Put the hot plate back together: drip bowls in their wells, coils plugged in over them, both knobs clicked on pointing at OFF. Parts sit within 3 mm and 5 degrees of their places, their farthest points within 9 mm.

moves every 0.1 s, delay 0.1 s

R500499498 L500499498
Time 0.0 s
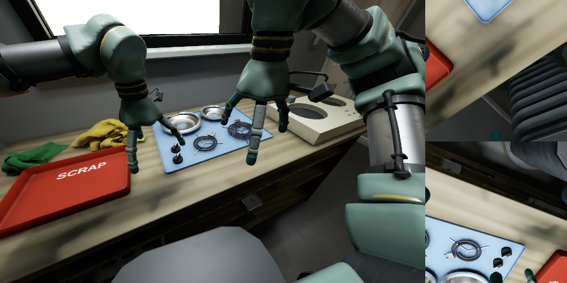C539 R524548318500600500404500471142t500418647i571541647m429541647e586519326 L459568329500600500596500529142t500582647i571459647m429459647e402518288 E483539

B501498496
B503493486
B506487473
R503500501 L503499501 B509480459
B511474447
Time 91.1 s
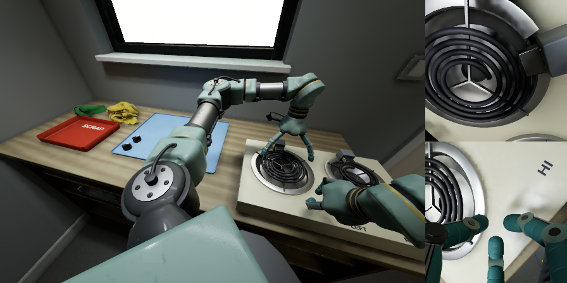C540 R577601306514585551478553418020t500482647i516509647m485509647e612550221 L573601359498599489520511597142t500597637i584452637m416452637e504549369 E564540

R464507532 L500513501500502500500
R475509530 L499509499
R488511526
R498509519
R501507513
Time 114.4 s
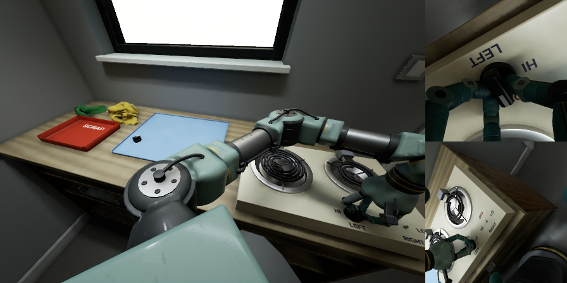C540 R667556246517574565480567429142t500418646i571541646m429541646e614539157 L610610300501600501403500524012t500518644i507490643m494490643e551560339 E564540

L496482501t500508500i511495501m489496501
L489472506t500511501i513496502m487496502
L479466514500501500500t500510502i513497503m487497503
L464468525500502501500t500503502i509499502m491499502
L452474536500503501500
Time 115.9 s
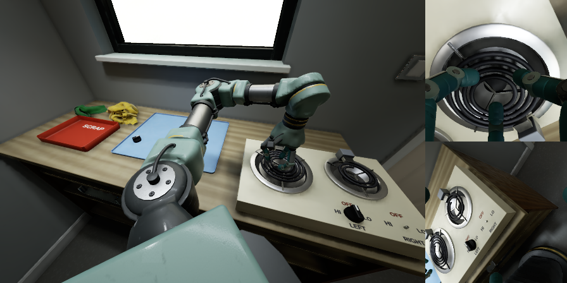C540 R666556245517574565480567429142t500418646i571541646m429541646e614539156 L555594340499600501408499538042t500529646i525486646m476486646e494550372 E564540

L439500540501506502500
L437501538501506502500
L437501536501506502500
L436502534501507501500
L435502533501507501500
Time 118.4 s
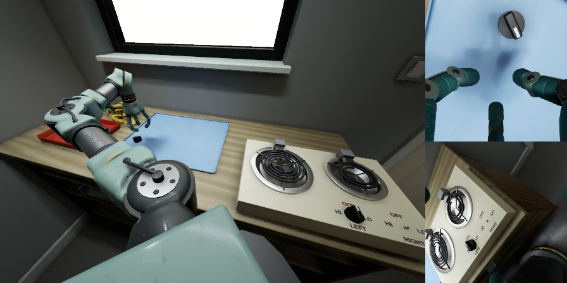C540 R667556245518574565480567429142t500418646i571541646m429541646e615539157 L402606410496600508435492576042t500529646i525486646m476486646e407554335 E564540

L475500509
L487499504501501501500
hold
hold
hold
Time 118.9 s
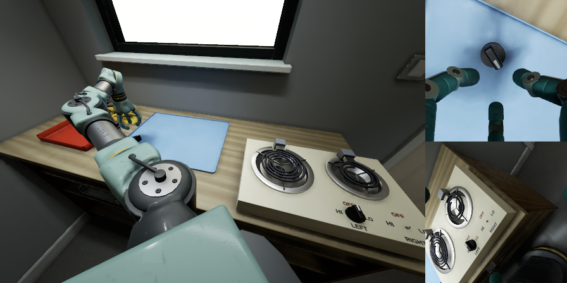C540 R667555245518574565480567428142t500418646i571541646m429541646e615539157 L391607414495600508437491577042t500529646i525486646m476486646e412552341 E564540

hold
hold
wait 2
L501498498
hold
hold
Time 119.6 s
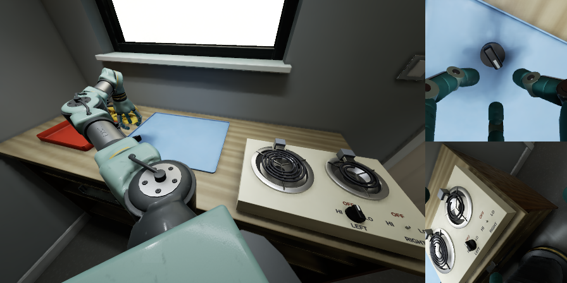C540 R667555245518574565480567428142t500418646i571541646m429541646e615539157 L391607414495600508437490577042t500529646i525486646m476486646e412552341 E564540

hold
L499504498t500497500i497502500m503502500
L498512498t500492497i490506496m510506496
L498525499500499500500t500498500i498501500m502501500
L497536499t500491497i489506495m511507495
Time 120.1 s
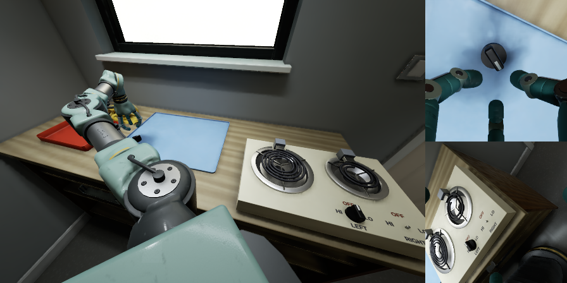C540 R667555245518574565480567428142t500418646i571541646m429541646e615539157 L391610414495600508437490577030t500524645i520489645m481489645e412553341 E564540

L498540499499499500500t500483493i479512488m521512488
L498538499t500499500i497502500m503502500
L499528499t500509504i510494505m489494505
L500518499
L499509498i511493505
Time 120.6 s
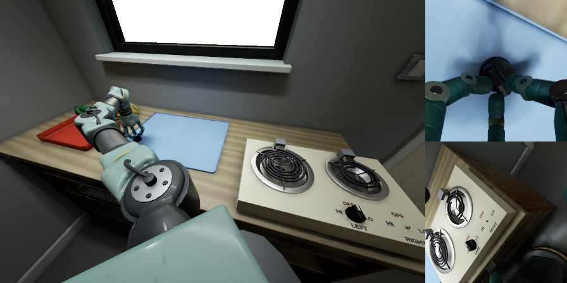C540 R667555245518574565480567428142t500418646i571541646m429541646e615539157 L391626414495600507436491576016t500522645i512494641m489494642e413563342 E564540

Li513491506m487491506
Li515489507m485489507
Li517487508m483488508
Li519486509m481486509
L498507499t500503500i524483509m476483509
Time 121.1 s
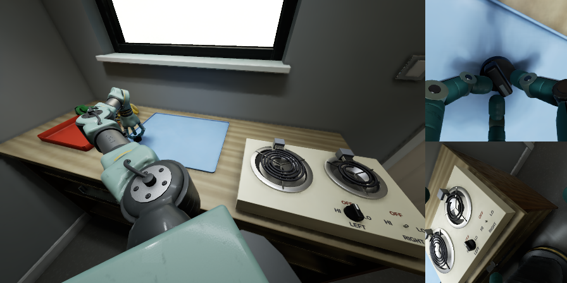C540 R667556246517574565480567429142t500418646i571541646m429541646e615539158 L390626415495600508436490576020t500526647i513494641m488494641e413563344 E564540

L498504499501499501500t500504500i528481509m472481509
L497501499i530479508m470481508e495504492
L497497498501499501500i530478508m498500499e494502493
L497495497i528479507m509507497e496501493
L497495496i523481504m512508497
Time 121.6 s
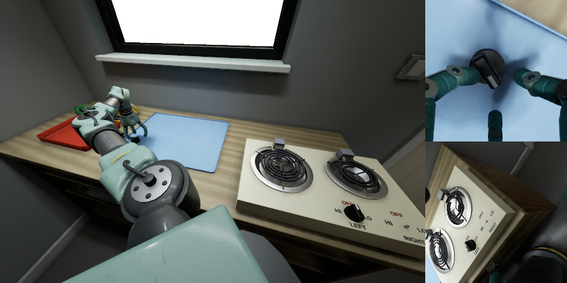C540 R667556246517574565480567429142t500418646i571541646m429541646e615539157 L391624414493599509436489576054t500530647i529485646m464478649e412563341 E564540

L497497497i516485502
L498499498i508491501m504502499
Li500497501
L499503498i494501501m501501500
L499506498i490504500
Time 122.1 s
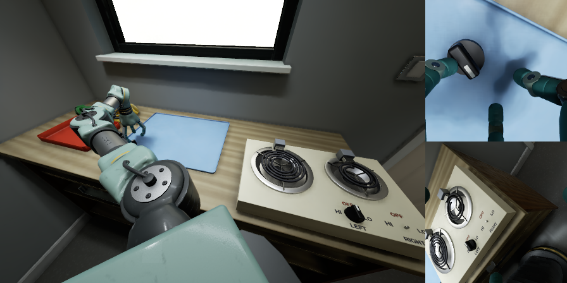C540 R667556245518574565480567429142t500418646i571541646m429541646e615539157 L391623414493599508436489576060t500530647i545472650m474484647e412563341 E564540

L499510499i487506499
L498513501i484507498
L498515502i482508498
L498516504i480508498
L499516506i478509498
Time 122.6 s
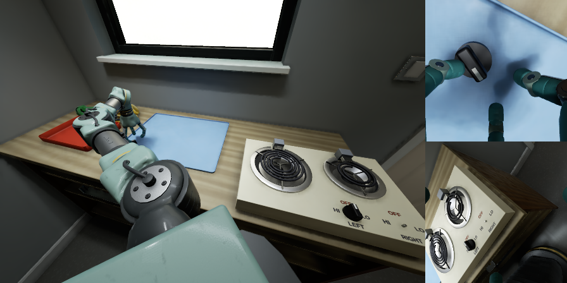C539 R667557246517574565480567429142t500418646i571541646m429541646e614539159 L390625414491599506436489576054t500530647i540479647m474485647e412564343 E564540

L498514507i478507499
Li482503501
hold
Li494494504
Li501490506
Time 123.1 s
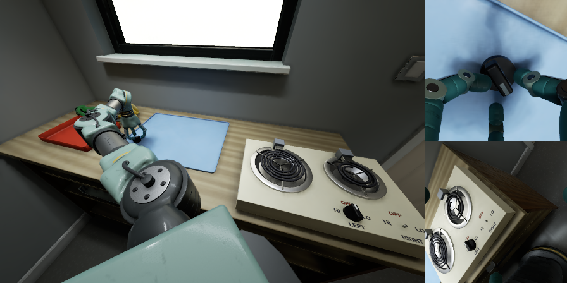C540 R667556246517574565480567429142t500418646i571541646m429541646e615539158 L390627414491599508436489576033t500530647i513495640m474485647e412565343 E564540

Li507487509
Li513484510
Li518482511
Li523480511
Li526478511
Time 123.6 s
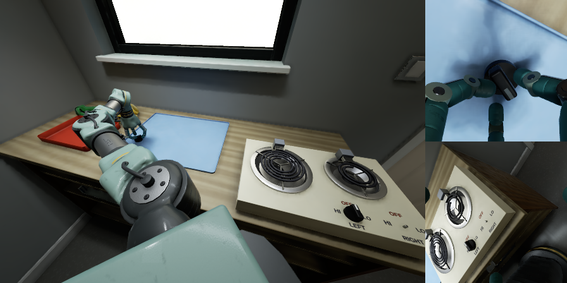C540 R667556246517574565480567429142t500418646i571541646m429541646e615539158 L391627414492599509436488576030t500530647i508495640m474485647e412565341 E564540

L498504500i530476511
L498500499i533474511
L498493499500499499500i535472510
L500482501i503501499
L501479500502500500500i489512496
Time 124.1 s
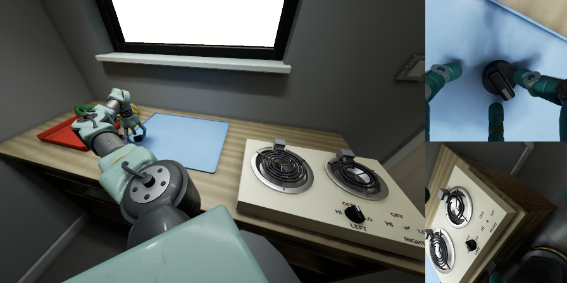C540 R667556245518574565480567428142t500418646i571541646m429541646e615539156 L391626414493599509436489576058t500530647i541470651m474485647e412565340 E564540

L502482499i486514496
L501489498
Li496504499
hold
hold
